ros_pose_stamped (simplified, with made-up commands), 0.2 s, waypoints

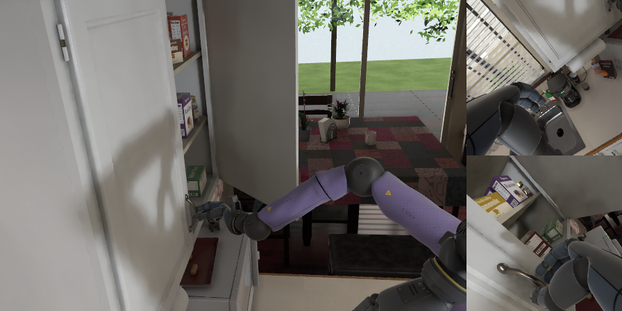R 646 -587 1554, 99 -8 -14, -11 -98 -16, 16, tips 17 24 105, 26 56 107, 7 56 107. L 285 -42 1652, 0 0 -100, -100 0 0, 83, tips 17 11 104, 26 -92 107, 7 -92 107. Camera 470 421 2147, 6 -92 -38, -100 -4 -6
right_pose: {position: {x: 0.6463, y: -0.5870, z: 1.5540}, orientation: {x: -0.750, y: 0.093, z: -0.654, w: 0.025}}
right_gripper: {position: 0.0164}
right_thumb: {thumb_x: 0.0165, thumb_y: 0.0240, thumb_z: 0.1054}
right_index: {index_x: 0.0263, index_y: 0.0560, index_z: 0.1067}
right_middle: {middle_x: 0.0072, middle_y: 0.0560, middle_z: 0.1067}
left_pose: {position: {x: 0.2852, y: -0.0424, z: 1.6518}, orientation: {x: 0.707, y: -0.707, z: -0.001, w: 0.001}}
left_gripper: {position: 0.0826}
left_thumb: {thumb_x: 0.0167, thumb_y: 0.0108, thumb_z: 0.1042}
left_index: {index_x: 0.0263, index_y: -0.0918, index_z: 0.1066}
left_middle: {middle_x: 0.0072, middle_y: -0.0918, middle_z: 0.1066}

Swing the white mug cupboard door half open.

right_pose: {position: {x: 0.6584, y: -0.5877, z: 1.5539}, orientation: {x: -0.750, y: 0.093, z: -0.654, w: 0.025}}
right_gripper: {position: 0.0093}
right_thumb: {thumb_x: 0.0165, thumb_y: 0.0270, thumb_z: 0.1054}
right_index: {index_x: 0.0263, index_y: 0.0510, index_z: 0.1067}
right_middle: {middle_x: 0.0072, middle_y: 0.0510, middle_z: 0.1067}
left_pose: {position: {x: 0.2848, y: -0.0425, z: 1.6518}, orientation: {x: 0.707, y: -0.707, z: -0.001, w: 0.000}}
